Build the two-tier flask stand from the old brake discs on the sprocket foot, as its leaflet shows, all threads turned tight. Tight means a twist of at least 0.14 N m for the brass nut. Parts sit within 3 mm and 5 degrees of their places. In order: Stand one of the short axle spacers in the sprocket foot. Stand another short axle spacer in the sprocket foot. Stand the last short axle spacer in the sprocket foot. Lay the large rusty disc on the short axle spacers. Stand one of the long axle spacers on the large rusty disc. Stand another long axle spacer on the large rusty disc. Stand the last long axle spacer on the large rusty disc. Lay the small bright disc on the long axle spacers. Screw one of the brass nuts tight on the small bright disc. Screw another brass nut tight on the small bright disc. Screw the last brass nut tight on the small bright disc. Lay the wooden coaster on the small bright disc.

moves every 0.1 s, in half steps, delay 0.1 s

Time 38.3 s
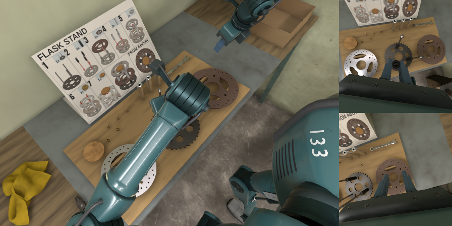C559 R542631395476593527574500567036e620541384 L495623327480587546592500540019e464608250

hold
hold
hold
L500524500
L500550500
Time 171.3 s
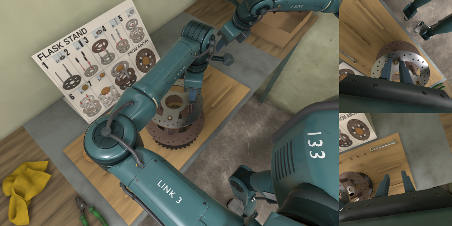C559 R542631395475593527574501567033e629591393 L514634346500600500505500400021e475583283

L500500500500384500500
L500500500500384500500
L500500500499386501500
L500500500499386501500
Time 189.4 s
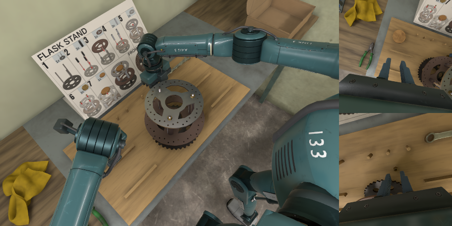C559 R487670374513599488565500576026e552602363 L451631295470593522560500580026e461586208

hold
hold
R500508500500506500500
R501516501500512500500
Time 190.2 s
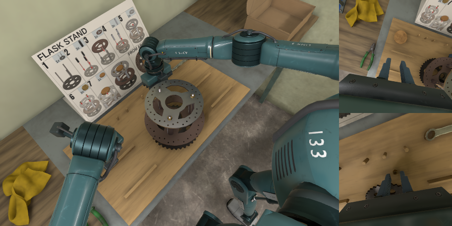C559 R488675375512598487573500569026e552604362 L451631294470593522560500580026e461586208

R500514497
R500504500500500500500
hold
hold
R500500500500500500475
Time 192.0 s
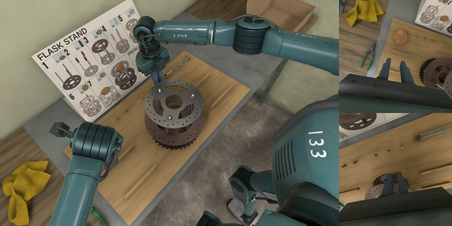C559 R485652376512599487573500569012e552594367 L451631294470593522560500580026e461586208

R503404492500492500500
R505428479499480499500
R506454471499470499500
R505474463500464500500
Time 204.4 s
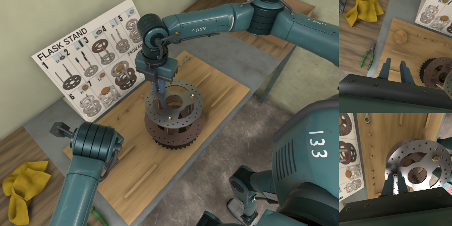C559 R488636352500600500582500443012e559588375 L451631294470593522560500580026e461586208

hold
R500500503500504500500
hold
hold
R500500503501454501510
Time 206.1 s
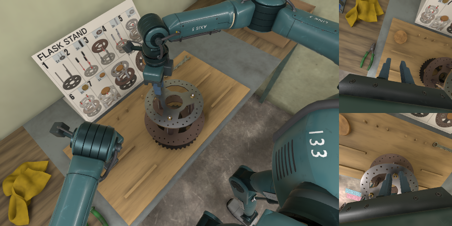C559 R488636352500600500500500600021e560585376 L451631294470593522560500580026e461586208

R500500500503384500500
R500500500500384500500
R500500500500384500500
R500500500500384500500
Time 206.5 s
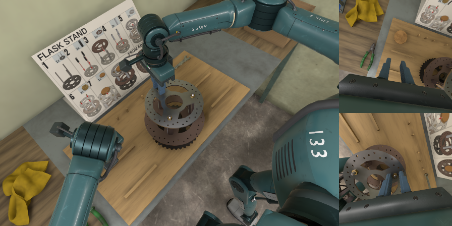C559 R488636352500600500426500568021e560584376 L451631294470593522560500580026e461586208

R500500500501384499500
R500500500501386499500
R500500500500386500500
R500500500500384500500
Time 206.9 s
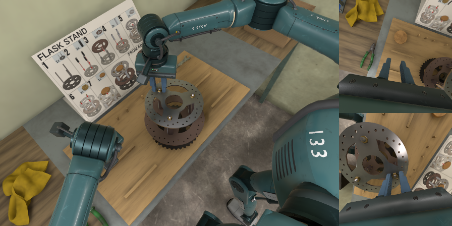C559 R488636352500600500400500491021e560583376 L451631294470593522560500580026e461586208

R500500500500384500500
R500500500501384499500
R500500500501386499500
R500500500500386500500
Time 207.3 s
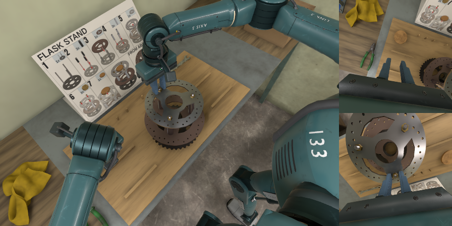C559 R488636352500600500440500420021e560583376 L451631294470593522560500580026e461586208

R500500500500392500500
R500500500500430500500
R500500500500472500500
hold
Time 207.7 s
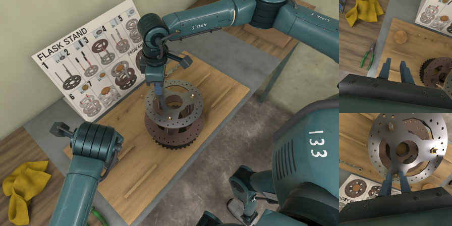C559 R488636352500600500497500400021e560582376 L451631294470593522560500580026e461586208

hold
R500500500500548500479
R500500500500594500500
R500500500500614500500
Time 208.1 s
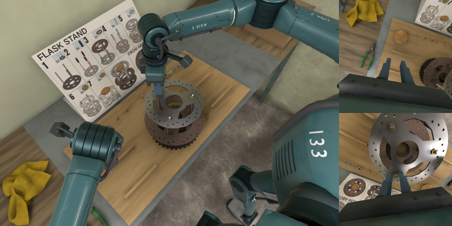C559 R488636352500600500476500403016e560582376 L451631294470593522560500580026e461586208

R500500500500614500500
R500500500500616500500
R500500500499616501500
R500500500499616501500
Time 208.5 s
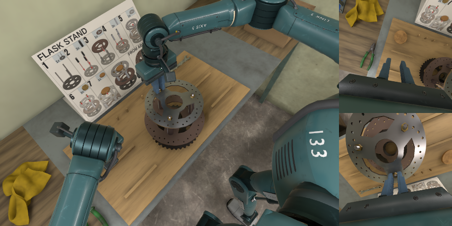C559 R488636352500600500412500452012e560583376 L451631294470593522560500580026e461586208

R500500500499616501500
R499500499499616501500
R499500499499614501500
R499500499499614501500
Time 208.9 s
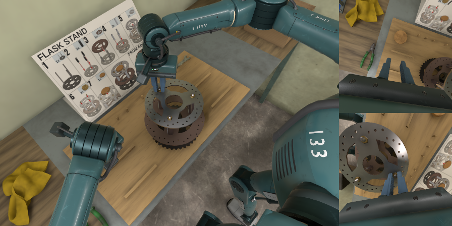C559 R489636352500600500406500533012e560583376 L451631294470593522560500580026e461586208

R499500499499616501500
R497500500500616503500
R497500500500616503500
R497500500499616501500
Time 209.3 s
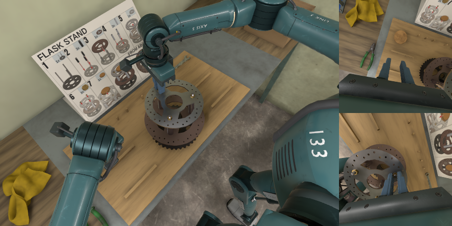C559 R489636352500600500460500592012e560584376 L451631294470593522560500580026e461586208

R497500500499616501500
R496500501500616503500e500508500
R496500501501616501500
R496500501500616500500
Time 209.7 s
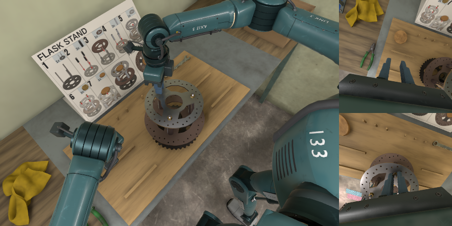C559 R489636352500600500542500591012e560585375 L451631294470593522560500580026e461586208

R496500501500616503500
R497500503500616503500
R497500503499616501500
R497500503500616500500
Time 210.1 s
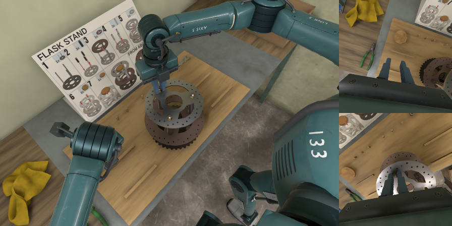C559 R489636352500600500595500530012e560586375 L451631294470593522560500580026e461586208

R497500503500616500500
R498500504501616501500
R498500504501608501500
R500500503499568501500
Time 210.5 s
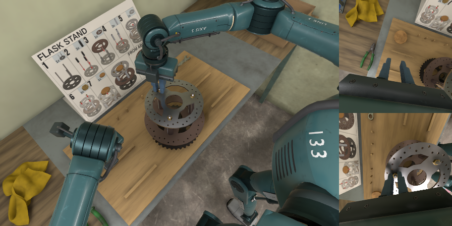C559 R488636352500600500587500450012e559587375 L451631294470593522560500580026e461586208

R500500503500526500500
hold
R500500503501500501500
hold
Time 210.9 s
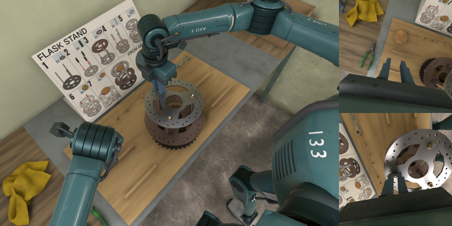C559 R488636352500600500575500434012e559587375 L451631294470593522560500580026e461586208

hold
R500500503500454500510
R500500503501408499509
R500500503503386500500
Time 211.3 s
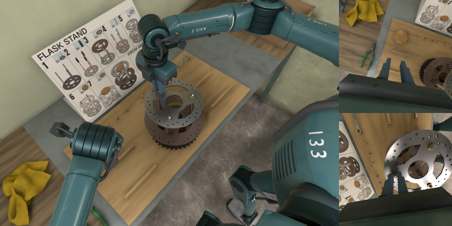C559 R488636352500600499587500450016e559587375 L451631294470593522560500580026e461586208

R500500500501384501500
R500500500500384500500
R500500500500384500500
R500500500500384500500
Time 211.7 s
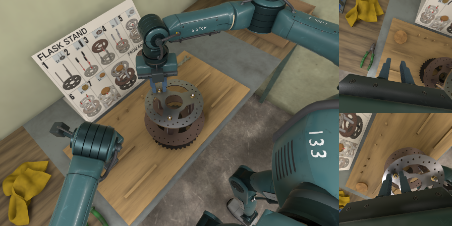C559 R488636352500600500595500531021e560586375 L451631294470593522560500580026e461586208

R500500500500384500500
R500500500501384499500
R500500500503386500500
R500500500501386501500
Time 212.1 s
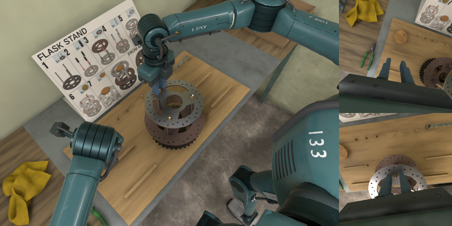C559 R488636352500600500541500591021e559585375 L451631294470593522560500580026e461586208

R500500500500384500500
R500500500500384500500
R500500500501384499500
R500498500501384499500
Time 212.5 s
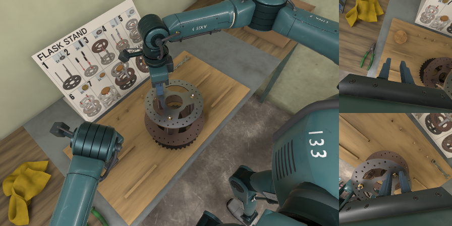C559 R488636352500600500460500592021e560584376 L451631294470593522560500580026e461586208

R500498500500384500500
R500500500500386500500
R500502500500386500500
R500500500501384499500
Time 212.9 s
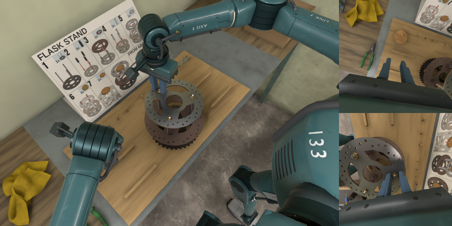C559 R488636352500600500405500533021e560583376 L451631294470593522560500580026e461586208

R500500500501384499500
R500500500501384499500
R500500500500384500500
R500500500500386500500
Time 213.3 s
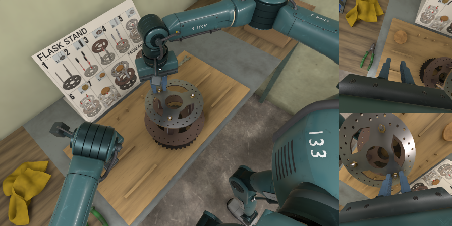C559 R488636352500600500413500452021e560583376 L451631294470593522560500580026e461586208

R500500500500386500500
R500500500501384499500
R500500500501392499500
R500500500500430500500
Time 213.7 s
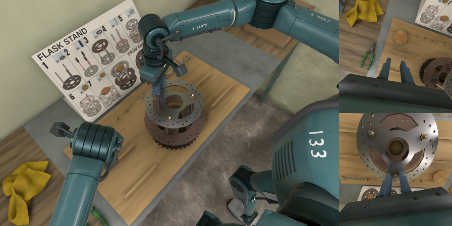C559 R488636352500600500476500403021e560582376 L451631294470593522560500580026e461586208

hold
R500500500500496500500
hold
R500500500500508500479
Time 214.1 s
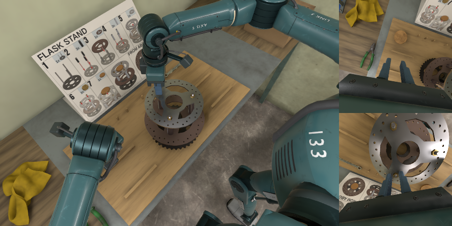C559 R488636352500600500497500400021e560582376 L451631294470593522560500580026e461586208

R500500500500546500500
R500500500500588500500
R501500501500612500500
R500500500500616500500
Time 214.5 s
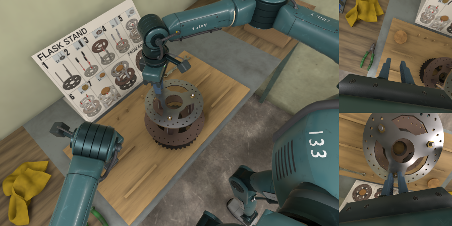C559 R488636352500600500457500410012e560582376 L451631294470593522560500580026e461586208

R500500500500616500500
R500500500499614501500
R500500500499614501500
R500500500499616501500
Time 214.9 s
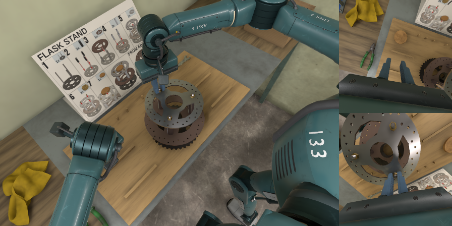C559 R488636352500600500404500471012e560583376 L451631294470593522560500580026e461586208

R500500500499616501500
R499500499499616501500
R499500499500616500500
R499500499500614500500
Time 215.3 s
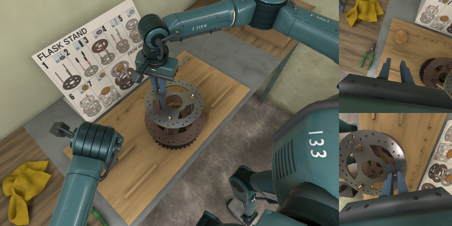C559 R489636352500600500414500552012e560583376 L451631294470593522560500580026e461586208

R499500499499614501500e500510500
R497500500500616503500
R497500500500616503500
R497500500500616503500
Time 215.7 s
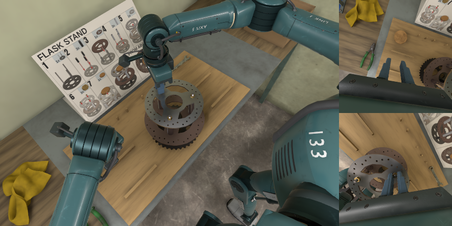C559 R489636352500600500480500598012e560585376 L451631294470593522560500580026e461586208

R497500500499616501500
R497500500500614500500
R497500500501614501500
R499500501501616501500
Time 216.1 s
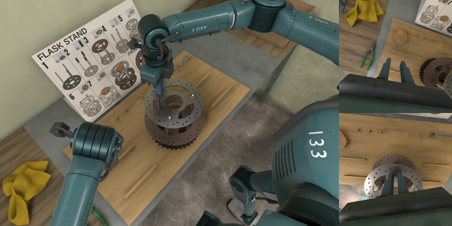C559 R489636352500600500559500581012e560585375 L451631294470593522560500580026e461586208

R497500503499616501500
R497500503499616501500
R497500503501616501500
R499500501501616501500
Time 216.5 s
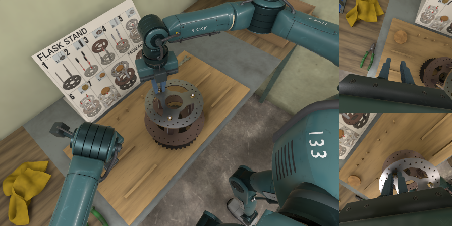C559 R488636352500600500599500511012e559586375 L451631294470593522560500580026e461586208

R499500501501616501500
R500500503500608500500
R500500503499568501500
R500500503501526501500
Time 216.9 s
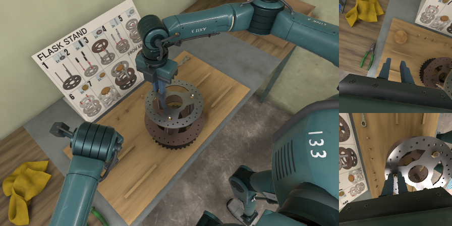C559 R488636352500600500578500438012e559587375 L451631294470593522560500580026e461586208

hold
R500500503500500500500
hold
hold
R500500503500454500510
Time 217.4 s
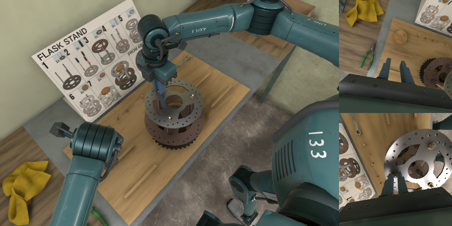C559 R488636352500600500575500434012e559587375 L451631294470593522560500580026e461586208

R500500503503406500509
R500500503503384500500
R501500499500384500500
R501500499500384500500
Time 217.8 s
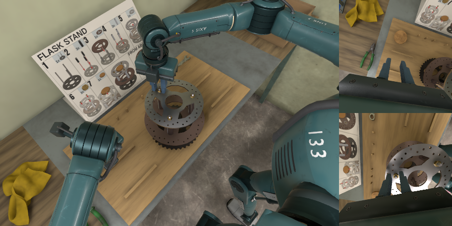C559 R488636352500600500600500490021e560586375 L451631294470593522560500580026e461586208

R500500500501384499500
R500500500501384499500
R499500499500384500500
R500500500500384500500
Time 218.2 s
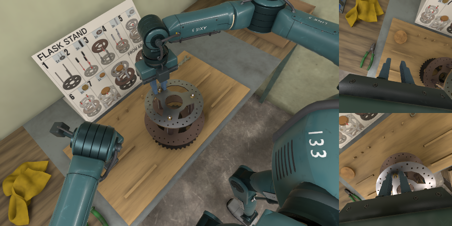C559 R488636352500600500574500567021e560585376 L451631294470593522560500580026e461586208

R500500500500386500500
R500500500501386499500
R500500500501384499500
R500500500500384500500
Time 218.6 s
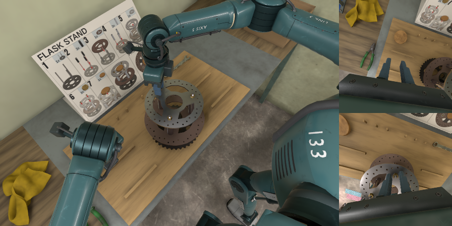C559 R488636352500600500500500600021e560584375 L451631294470593522560500580026e461586208

R500500500500384500500
R500500500500384500500
R500498500501384499500
R500498500501386499500
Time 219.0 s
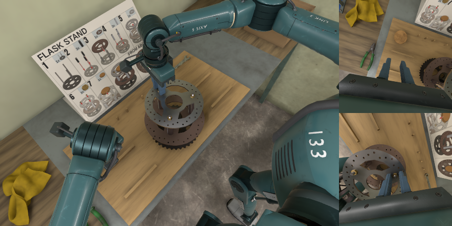C559 R488636352500600500426500567021e560584376 L451631294470593522560500580026e461586208

R500500500500386500500
R500502500500384500500
R500500500500384500500
R500500500501384499500
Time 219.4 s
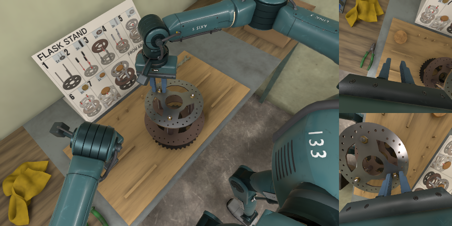C559 R488636352500600500400500490021e560583376 L451631294470593522560500580026e461586208

R500500500501386499500
R500500500501386499500
R500500500500384500500
R500500500500384500500
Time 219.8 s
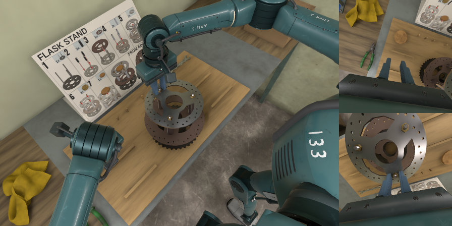C559 R488636352500600500440500420021e560583376 L451631294470593522560500580026e461586208

R500500500501392499500
R500500500501430499500
hold
hold
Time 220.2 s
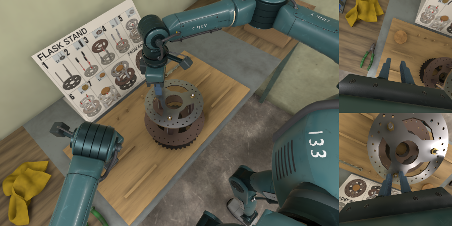C559 R488636352500600500498500400021e560582376 L451631294470593522560500580026e461586208

hold
R500500500500546500479
R500500500499592501500
R500500500499614501500
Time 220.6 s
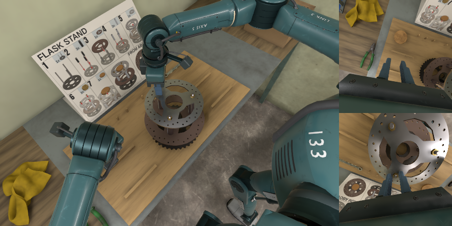C559 R488636352500600500477500403014e560582376 L451631294470593522560500580026e461586208

R500500500499616501500
R500500500500616500500
R500500500499616501500
R500500500499616501500
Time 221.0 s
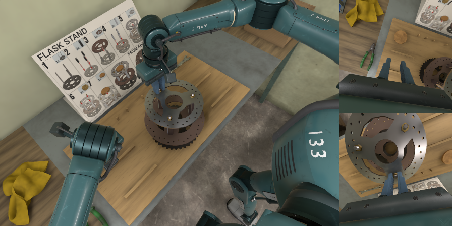C559 R488636352500600501412500452012e560583376 L451631294470593522560500580026e461586208

R500500500499614501500
R500500500499614501500
R500500500499616501500
R499500499499616501500
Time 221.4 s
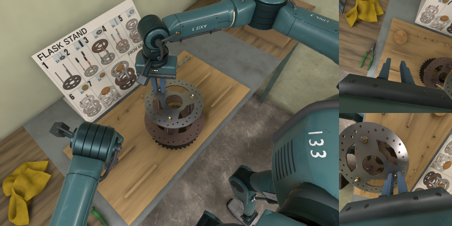C559 R488636352500600500405500532012e560583376 L451631294470593522560500580026e461586208

R499500499499616501500
R499500499499614501500
R499500499500614503500
R499500501500616500500
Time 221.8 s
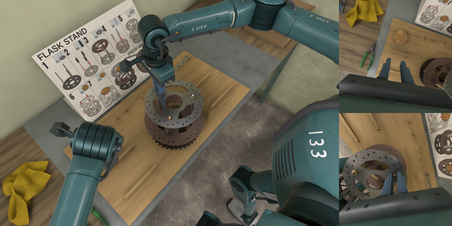C559 R489636352500600500460500592012e560584376 L451631294470593522560500580026e461586208

R499500501500616500500e497512497
R499500501500616500500
R499500501500616503500
R499500501500616503500
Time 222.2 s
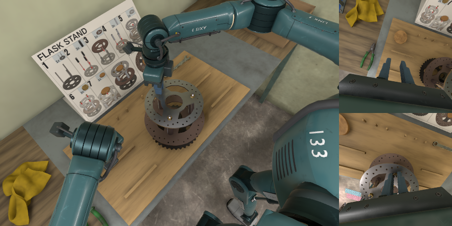C559 R489636352501600500541500591012e560586375 L451631294470593522560500580026e461586208

R499500501500616500500
R499500501500616500500
R499500501500614500500
R499500501500614500500
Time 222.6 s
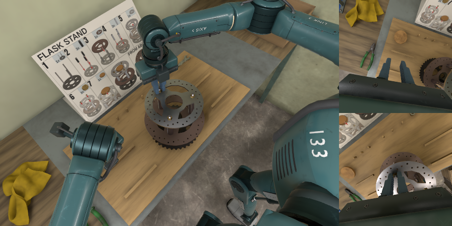C559 R488636352500600500595500531012e559587375 L451631294470593522560500580026e461586208

R499500501500616500500
R499500501500616500500
R499500501500608500500
R499500501501570501500
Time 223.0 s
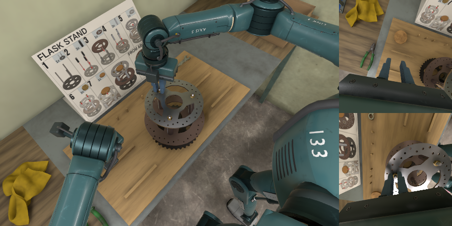C559 R488636352500600500587500451012e559588375 L451631294470593522560500580026e461586208

hold
hold
R500500500500500500500
hold
R500500500500492500510
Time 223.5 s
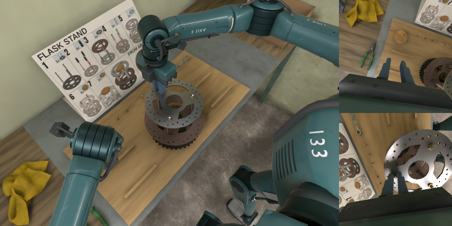C559 R488636352500600500575500434012e559588375 L451631294470593522560500580026e461586208

R500500500500454500509
R500500500500412500500
R500500500500390500500
R500500500500384500500
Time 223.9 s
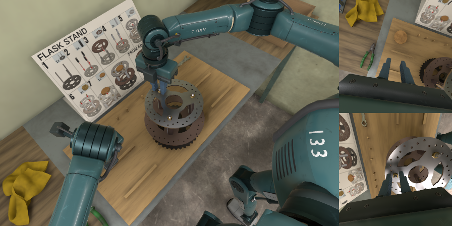C559 R488636352500600500595500470021e559587375 L451631294470593522560500580026e461586208

R500500500500384500500
R500500500500384500500
R500500500500384500500
R501500501500384500500
